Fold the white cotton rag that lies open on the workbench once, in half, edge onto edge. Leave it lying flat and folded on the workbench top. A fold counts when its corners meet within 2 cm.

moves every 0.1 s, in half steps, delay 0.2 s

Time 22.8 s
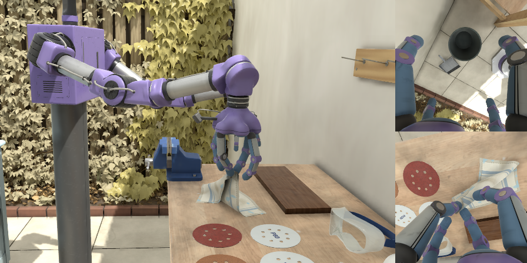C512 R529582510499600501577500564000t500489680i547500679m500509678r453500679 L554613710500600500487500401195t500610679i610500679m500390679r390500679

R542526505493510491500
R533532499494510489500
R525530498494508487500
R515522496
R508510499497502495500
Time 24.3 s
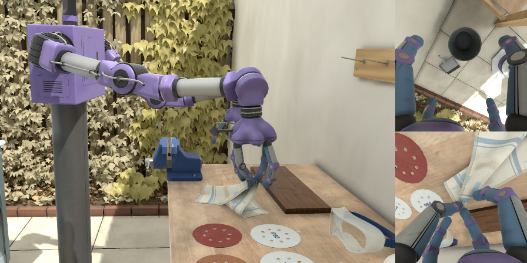C512 R542592512511599494584494555000t500489680i547500679m500509678r453500679 L554613710500600500487500401195t500610679i610500679m500390679r390500679

R522530501498516489500
R520530501499514492500
R516532501499514492500
R514530502498514489500
R512530502498512489500
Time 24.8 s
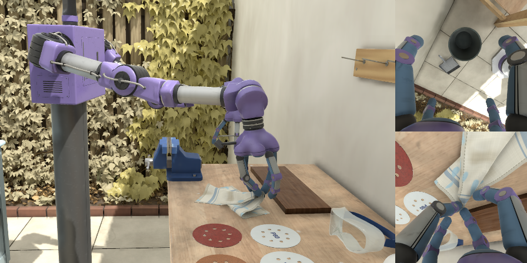C512 R548600512518598491589487543000t500489680i547500679m500509678r453500679 L554613710500600500487500401195t500610679i610500679m500390679r390500679

R512526502499510492500
R508512499
R502504500500504498500
hold
hold
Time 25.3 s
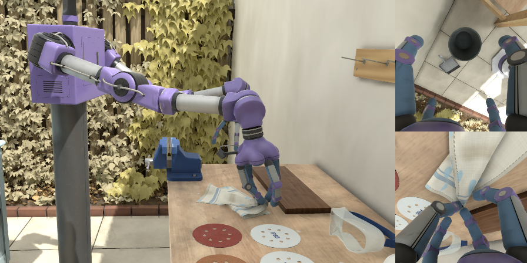C512 R550605512523597489592483536000t500489680i547500679m500509678r453500679 L554613710500600500487500401195t500610679i610500679m500390679r390500679

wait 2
R502502500
R506508501498498498500
R512514504497496495500
R514516504497496495500
R512516504497498495500
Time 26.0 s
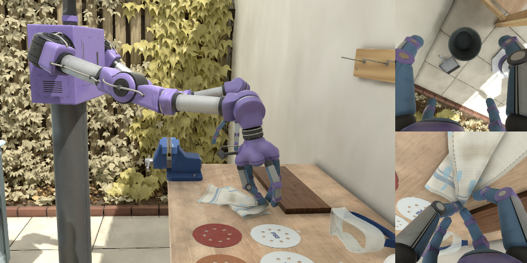C512 R551606512524596488591482536000t500489680i547500679m500509678r453500679 L554613710500600500487500401195t500610679i610500679m500390679r390500679

R508508501
hold
R502498500
hold
hold
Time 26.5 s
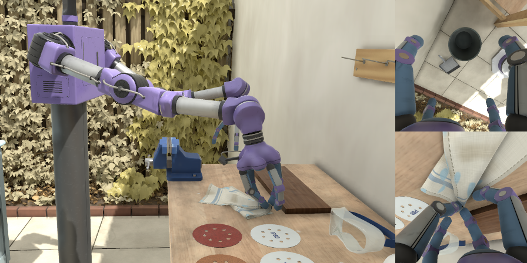C512 R553608513527595487590480538000t500489680i547500679m500509678r453500679 L554613710500600500487500401195t500610679i610500679m500390679r390500679

Rm500507501
hold
Rm500507501
Rm500507500
Rm500507500
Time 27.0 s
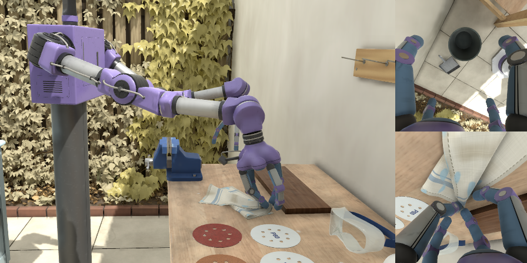C512 R553608513527595487590480538004t500490679i547500679m500514678r453500679 L554613710500600500487500401195t500610679i610500679m500390679r390500679

Rm500507500
Rm500507500
Rm500507500
Rm500507500
Rm500507499
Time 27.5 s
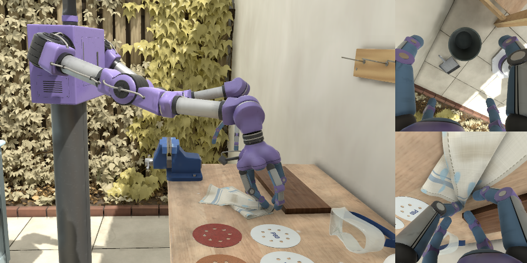C512 R553608513527595487590480538014t500490679i547500679m500524678r453500679 L554613710500600500487500401195t500610679i610500679m500390679r390500679

Rm500507499
Rm500509500
Rm500511501
R500490500m500512502
R500474500502500502500
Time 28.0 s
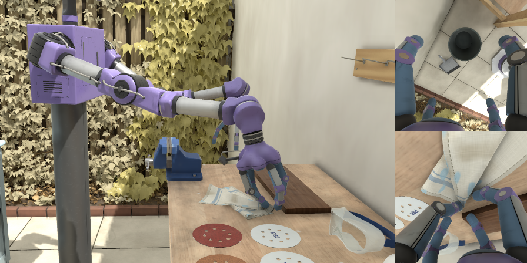C512 R553608513527595487590480538025t500490679i547500679m500535677r453500679 L554613710500600500487500401195t500610679i610500679m500390679r390500679

R496460501503496507500
R487452504504492513500
R477462506504488515500
R468480509502482512500
R462498510500480510500
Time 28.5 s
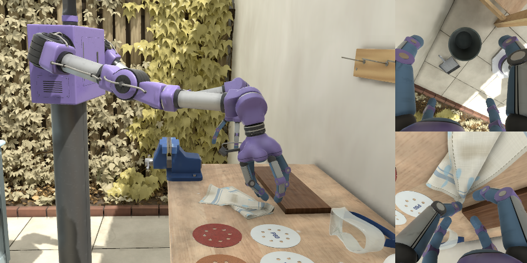C512 R551600514521597490590485541035t500491679i547500679m500545679r453500679 L554613710500600500487500401195t500610679i610500679m500390679r390500679

R460504512501480508500
R462502512499480508500
R453502515500474510500
R434504522500462512500
R415506525502452514500
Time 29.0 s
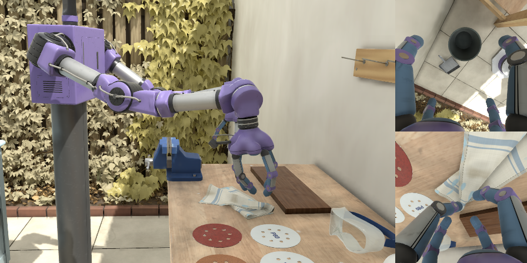C512 R541599516515599492582492557034t500491679i547500679m500545679r453500679 L554613710500600500487500401195t500610679i610500679m500390679r390500679

R400508529503446517500
R396506530505442519500
R402506529505446517500
R417506525506454513500
R438506519505466509500
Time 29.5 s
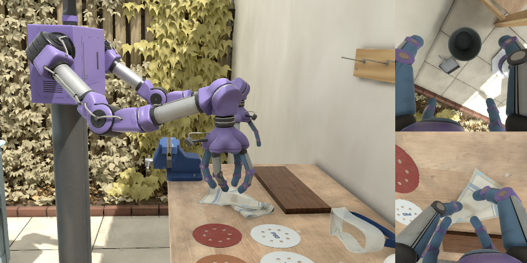C512 R517600523505600497549500587035t500491679i547500679m500545679r453500679 L554613710500600500487500401195t500610679i610500679m500390679r390500679

R458504512503476507500
R479502507
R493502503502496502500
hold
hold
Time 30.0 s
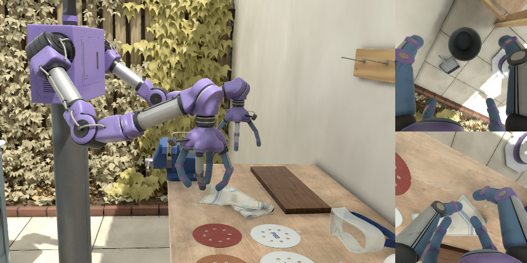C512 R505600527500600499528500596035t500491679i547500679m500545679r453500679 L554613710500600500487500401195t500610679i610500679m500390679r390500679

hold
R502514498500498500500
R503528496
R503536496502498500500
R503534496500498500500
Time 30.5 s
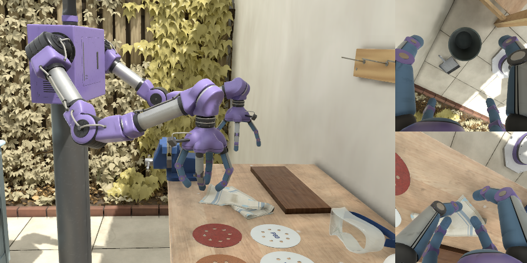C512 R506602526500600500527500596035t500491679i547500679m500545679r453500679 L554613710500600500487500401195t500610679i610500679m500390679r390500679

R502530498
R500526500
R498522500
R500520500
R500512500
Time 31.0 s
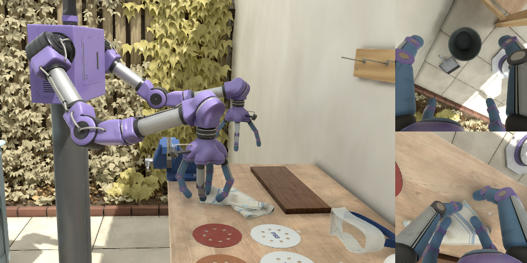C512 R506610526500600500526500596035t500491679i547500679m500545679r453500679 L554613710500600500487500401195t500610679i610500679m500390679r390500679

R500506500
hold
hold
Rt500502498m499493501
Rt500504496
Rt500501498m499493501
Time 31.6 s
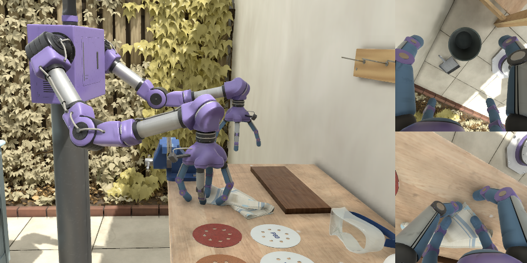C512 R506612526501600500526500596034t500491679i547500679m501544679r454500678 L554613710500600500487500401195t500610679i610500679m500390679r390500679

Rt500498502m500493501
Rt500496503m500493501
Rt500499501m500493501
Rt500502498m500492500
Rt500503497m500492500
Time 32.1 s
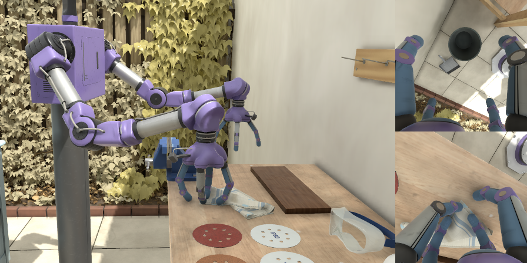C512 R506612526501600500526499596022t500491678i547500679m500532679r454500678 L554613710500600500487500401195t500610679i610500679m500390679r390500679

Rt500502499m500492500
Rt500498502m500492500
Rt500497503m500492500
Rm500493499
Rm500493499
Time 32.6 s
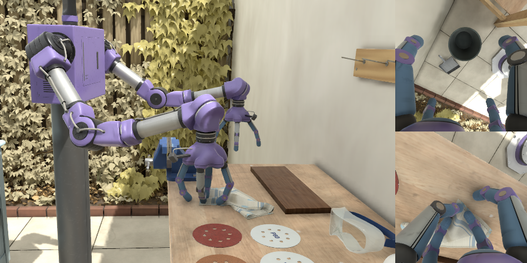C512 R506612526501600500526500596008t500492678i547500679m500519678r454500678 L554613710500600500487500401195t500610679i610500679m500390679r390500679

Rm500492498
Rm500492498
Rm500493498
hold
Rm500496498
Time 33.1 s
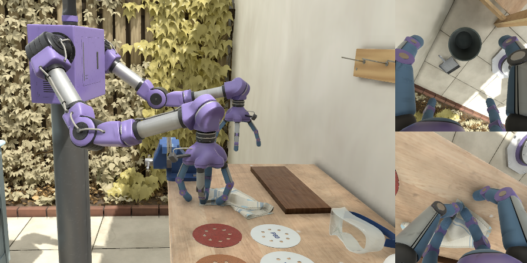C512 R506612526501600500526500596000t500492678i547500679m500510677r454500678 L554613710500600500487500401195t500610679i610500679m500390679r390500679

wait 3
R500498500
R503486505502504500500
R507472509500508500500
R510458512500510500500
R513450518500516500500
R522440526500526500500
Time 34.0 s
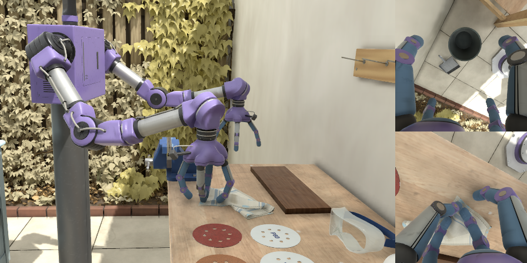C512 R507608527501600500530500595000t500490679i547500679m500508677r453500679 L554613710500600500487500401195t500610679i610500679m500390679r390500679

R531434537500534500500
R539436549499538496500
R544448556497540493500
R546466558499540494500
R543482551501534496500
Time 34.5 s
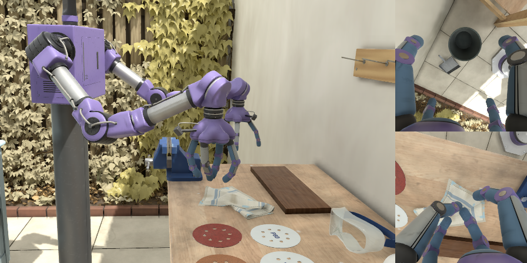C512 R514592536503600499554499584000t500490679i547500679m500508677r453500679 L554613710500600500487500401195t500610679i610500679m500390679r390500679

R530494539502526500500
R520498525502516502500
hold
hold
hold
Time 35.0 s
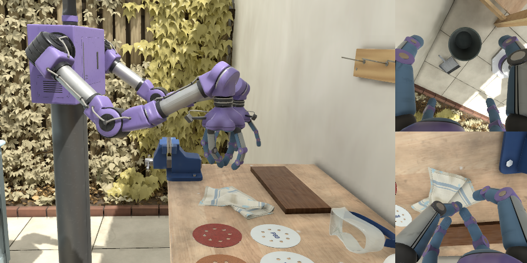C512 R522589547503600498573499569000t500490679i547500679m500508677r453500679 L554613710500600500487500401195t500610679i610500679m500390679r390500679

hold
Rm500507501
hold
Rm500507501
Rm500507501
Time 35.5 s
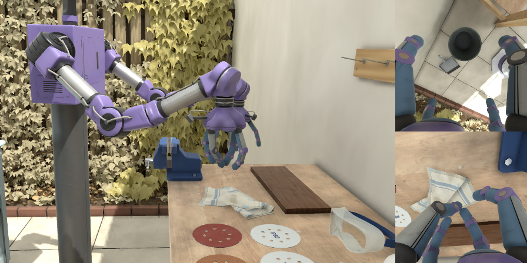C512 R522589547504600498573499569002t500490679i547500679m500512677r453500679 L554613710500600500487500401195t500610679i610500679m500390679r390500679

Rm500507500
Rm500507500
Rm500507500
Rm500507500
Rm500507500
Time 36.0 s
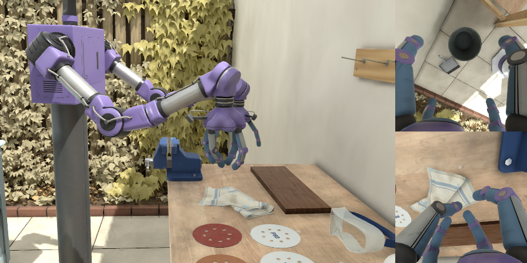C512 R522589547504600498573499569012t500490679i547500679m500521677r453500679 L554613710500600500487500401195t500610679i610500679m500390679r390500679

Rm500507499
Rm500508500
Rm500510501
Rm500511502
R497504493502496500500m500512502
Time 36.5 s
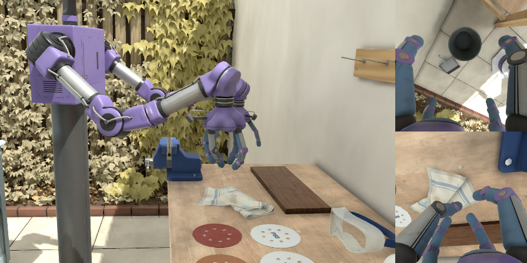C512 R522589547504600498573499569023t500490679i547500679m500533677r453500679 L554613710500600500487500401195t500610679i610500679m500390679r390500679

R490510484502488502500
R480518471501478504500
R470524457501466506500
R462532443501458504500
R456538434502452502500
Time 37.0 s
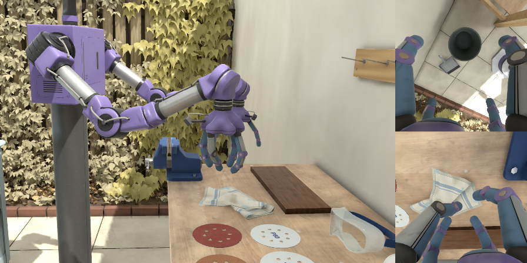C512 R518593540500600500558500581034t500490679i547500679m500544679r453500679 L554613710500600500487500401195t500610679i610500679m500390679r390500679

R456536434500450500500
R461530441500456500500
R471524455500466500500
R479518468500476500500
R487510482498486500500
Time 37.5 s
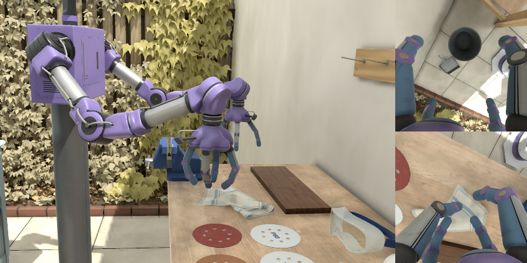C512 R509600526500600500526500597034t500491679i547500679m500545679r453500679 L554613710500600500487500401195t500610679i610500679m500390679r390500679

R495504493498494500500
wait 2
R500500500
R500502500
R500514500500498500500
R500524500
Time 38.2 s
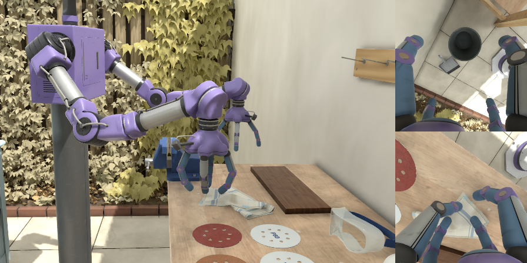C512 R507602523500600500520500598034t500491679i547500679m500545679r453500679 L554613710500600500487500401195t500610679i610500679m500390679r390500679

R498530500500498500500
R498528500
R498526500500498500500
R500524500
R500522500
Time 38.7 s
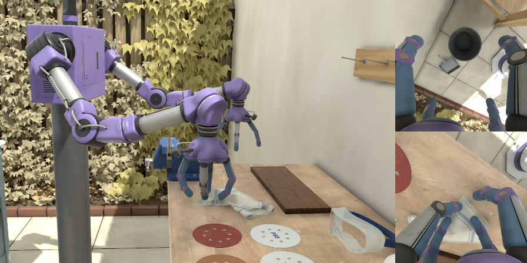C512 R507608523500600500518500598034t500491679i547500679m500545679r453500679 L554613710500600500487500401195t500610679i610500679m500390679r390500679

R502518500
R500510500
hold
hold
Rm499493501
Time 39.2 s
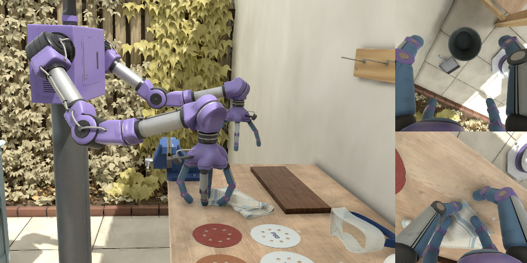C512 R507612523500600500517500598034t500491679i547500679m501544679r454500678 L554613710500600500487500401195t500610679i610500679m500390679r390500679

hold
Rm499493501
Rm500493501
R498506500m500493501
Rm500493501
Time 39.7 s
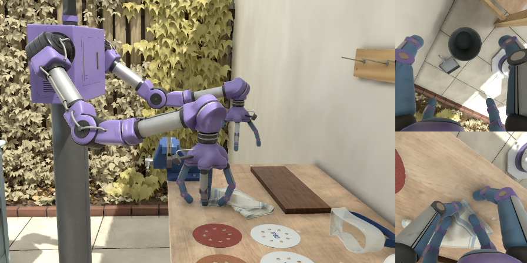C512 R507612523500600500517500598026t500490679i547500679m500536679r454500678 L554613710500600500487500401195t500610679i610500679m500390679r390500679

Rm500492500
Rm500492500
Rm500492500
Rm500492500
Rm500492500
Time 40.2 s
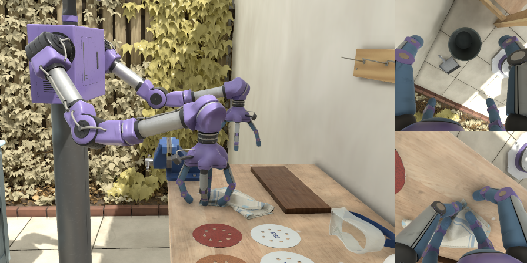C512 R507612523500600500518500598013t500490679i547500679m500523679r454500679 L554613710500600500487500401195t500610679i610500679m500390679r390500679

Rm500493499
Rm500493499
Rm500492498
Rt500499500m500491497
hold
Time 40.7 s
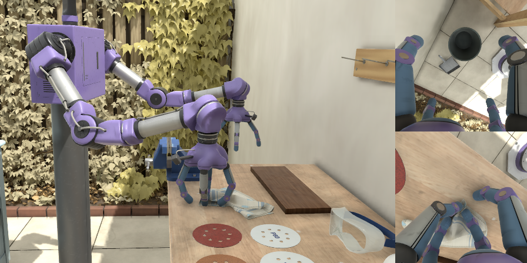C512 R507612523500600500518500598002t500491679i547500679m500512678r454500678 L554613710500600500487500401195t500610679i610500679m500390679r390500679

Rt500499500
Rm500495498
hold
R502494502500502500500t500501500
R503480507500504500500t500502500
R506466511500508500500
R510456516500512500500t500502499
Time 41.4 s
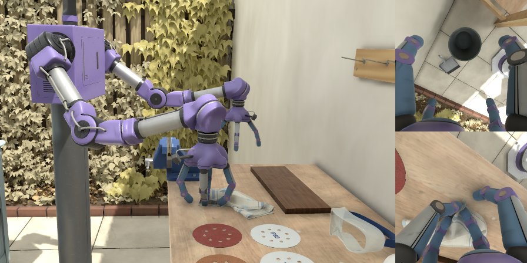C512 R507610524500600500519500598001t500489680i547500679m500509678r453500679 L554613709500600500487500401195t500610679i610500679m500390679r390500679

R515446523502520500500
R520438529502530500500t500501499
R528434541498536498500
R532438552497540493500
R535452558499540494500
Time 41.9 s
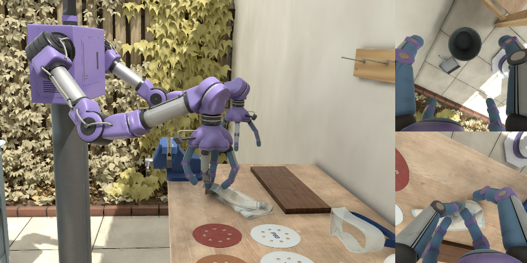C512 R512596531502600499539500592001t500489680i547500679m500509678r453500679 L554613710500600500487500401195t500610679i610500679m500390679r390500679

R536468556501538494500
R531484545501530496500
R521494532500520498500
R510500516500510500500
hold
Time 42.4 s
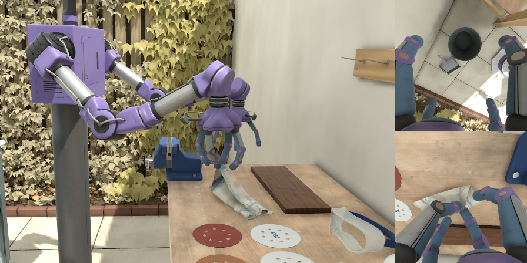C512 R519588543506600498564498576001t500489680i547500679m501509678r453500679 L554613710500600500487500401195t500610679i610500679m500390679r390500679

hold
R500500500
hold
R503500507502504500500
R512500516502514500500
R520502527502524500500
R525504534502530502500
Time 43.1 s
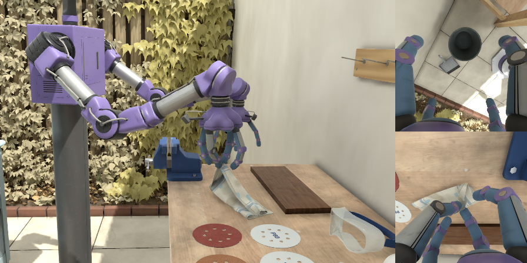C512 R520588545506600498567498574001t500489680i547500679m501509678r453500679 L554613710500600500487500401195t500610679i610500679m500390679r390500679

R525504536503530505500
R522502530503524505500
R515500521502516502500
R509500509500508500500
hold
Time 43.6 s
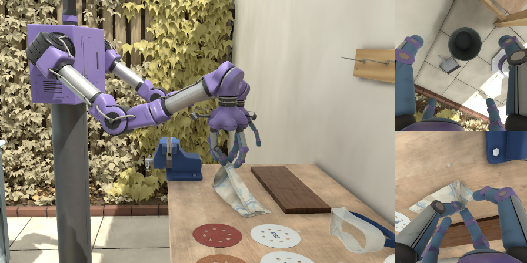C512 R526589553502600499583499556001t500489680i547500679m501509678r453500679 L554613710500600500487500401195t500610679i610500679m500390679r390500679

R500500500500500500500
hold
hold
hold
R481502495499496494500
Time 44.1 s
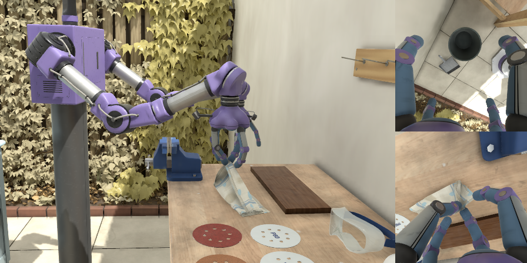C512 R527589554502600499584499554001t500489680i547500679m501509678r453500679 L554613710500600500487500401195t500610679i610500679m500390679r390500679

R463504490496492489500
R447508488494488487500
R443512487496486489500
R445518489497488495500
R451524492498492500500
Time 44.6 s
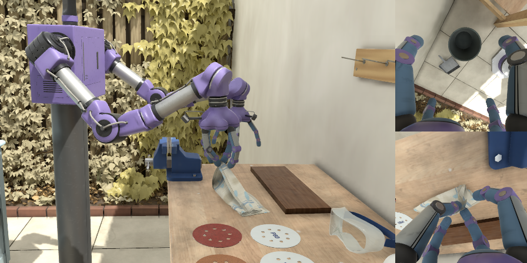C512 R517590551511599496579493561001t500489680i547500679m501509678r453500679 L554613710500600500487500401195t500610679i610500679m500390679r390500679

R460524496500494502500
R468522497500494502500
R482512497
hold
hold
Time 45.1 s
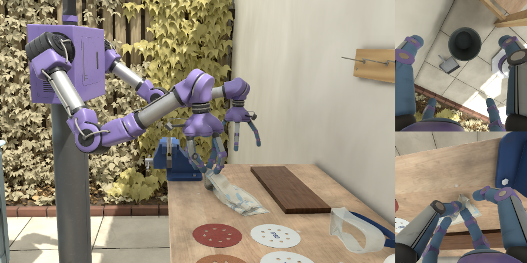C512 R508595550512599495575494565001t500489680i547500679m501509678r453500679 L554613710500600500487500401195t500610679i610500679m500390679r390500679

hold
R486502496502504500500
R471504489502506500500
R456506483500510500500
R450508482500512500500
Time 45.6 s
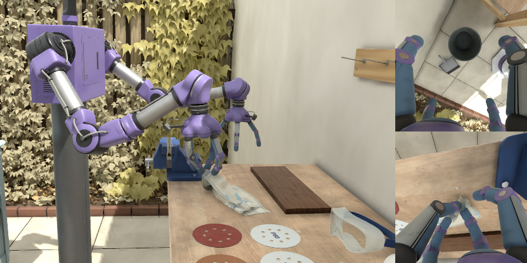C512 R505595549511599496577494564001t500489680i547500679m501509678r453500679 L554613710500600500487500401195t500610679i610500679m500390679r390500679

R450510484500512500500
R452514486502510502500
R453520489503510505500
R457522489505510509500
R459524491506510511500
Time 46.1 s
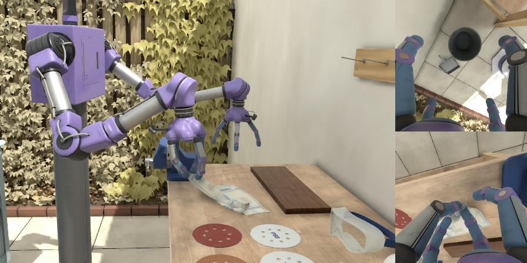C512 R492599545510599495583494555001t500489680i547500679m501509678r453500679 L554613710500600500487500401195t500610679i610500679m500390679r390500679

R461526492506510511500
R466522495505508509500
R474516496503506505500
R486508498
R494504497502502502500
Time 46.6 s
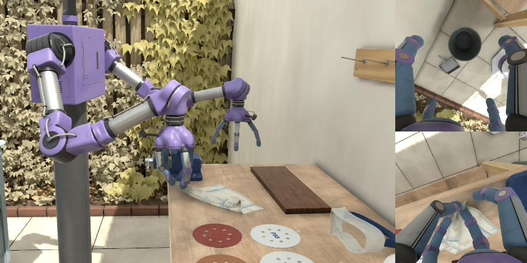C512 R483604543503600498587498549001t500489680i547500679m501509678r453500679 L554613710500600500487500401195t500610679i610500679m500390679r390500679

hold
hold
hold
R500502500
R498512500
R496522499502500502500
